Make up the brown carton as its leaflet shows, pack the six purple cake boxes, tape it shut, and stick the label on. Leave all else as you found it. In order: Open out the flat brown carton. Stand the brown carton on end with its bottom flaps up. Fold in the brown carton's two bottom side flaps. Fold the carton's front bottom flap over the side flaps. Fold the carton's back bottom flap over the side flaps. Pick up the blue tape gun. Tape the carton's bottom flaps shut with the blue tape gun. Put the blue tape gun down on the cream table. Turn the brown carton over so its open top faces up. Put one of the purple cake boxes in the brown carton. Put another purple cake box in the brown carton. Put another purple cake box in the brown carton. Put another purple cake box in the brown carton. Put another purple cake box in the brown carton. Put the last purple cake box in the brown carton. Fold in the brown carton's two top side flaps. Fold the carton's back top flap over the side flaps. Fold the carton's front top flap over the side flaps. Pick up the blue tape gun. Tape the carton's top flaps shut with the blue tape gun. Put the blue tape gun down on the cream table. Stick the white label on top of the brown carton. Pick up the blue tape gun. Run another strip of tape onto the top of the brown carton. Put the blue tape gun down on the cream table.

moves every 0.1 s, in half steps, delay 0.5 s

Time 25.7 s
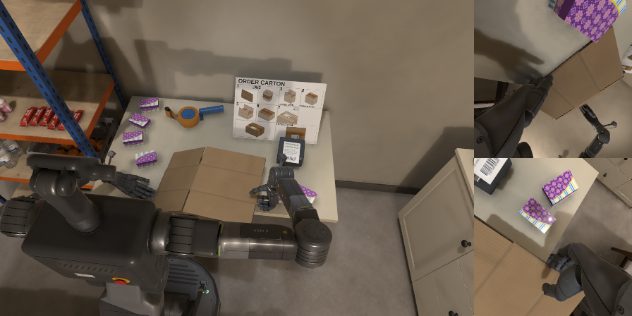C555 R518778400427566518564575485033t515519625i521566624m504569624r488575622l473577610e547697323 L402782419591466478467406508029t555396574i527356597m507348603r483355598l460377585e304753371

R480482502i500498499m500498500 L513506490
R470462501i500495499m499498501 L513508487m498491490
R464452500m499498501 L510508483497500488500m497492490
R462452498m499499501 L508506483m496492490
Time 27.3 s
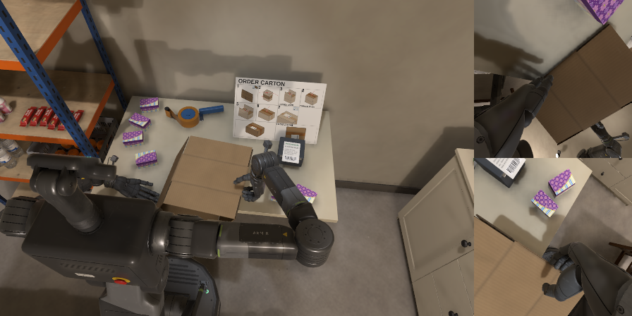C555 R502756400427566518564576485040t515519625i521575626m504572625r488575622l473577610e546692322 L406781414590461478462408508031t555396574i527356597m503345600r483355598l460377585e304755368

R462526506i500501499m499516505 L529506493m501494492
R464524506i500501500 L526504495497500492500m502495493
R466520506 L520498498i499502502
R466522504m500499500 L518498498499500494500
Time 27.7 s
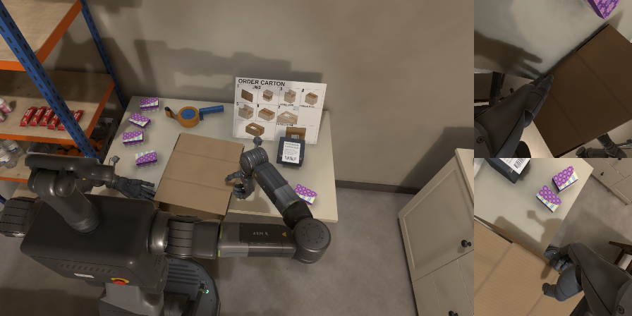C555 R492755402427566518564575485034t515519625i521573626m504563621r488575622l473577610e546701327 L410781412590461479462408508031t555396574i527356596m502344599r483355598l460377585e306756368

R466522504m500498500 L516498498i499503503m504501501
R468522504m500497500 L516496498m505502503
R470522505m501498500e492524521 L516496498i500503504m504503505
R470524505m501498500 L514496498500500496500m503502503
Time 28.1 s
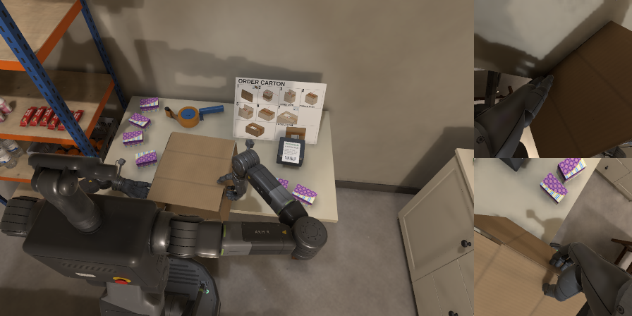C555 R485760402426565517563576485043t515519625i521574625m503579626r488575622l473577610e546709331 L415782411589459479460409510034t555396574i527355595m501339592r483355597l460377585e309758368

R470524505 L510498499i500503504m503502502
R470526503m500499500 L506498499502500496500i500504504
R480518502m500499500 L504498500i500504504m502502501
Lm501503503
